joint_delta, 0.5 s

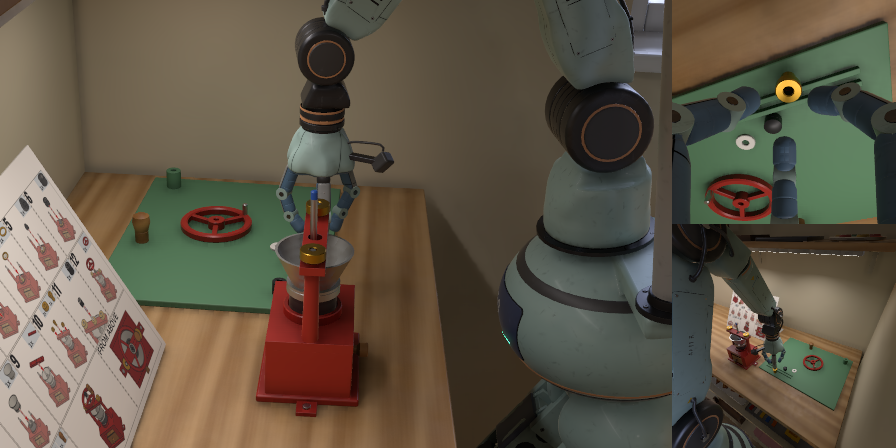R joints -6 9 129 -2 35 -31, 342 33 87, -1 0 -100, 79 62 -1, 38, tips 0 -27 147, 24 13 146, -23 14 147. Torso joints 269. Base. Camera 312 1267 692, 0 -90 -44, -100 -3 4

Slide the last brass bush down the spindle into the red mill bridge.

R498562509495428508500i500500500m500500500
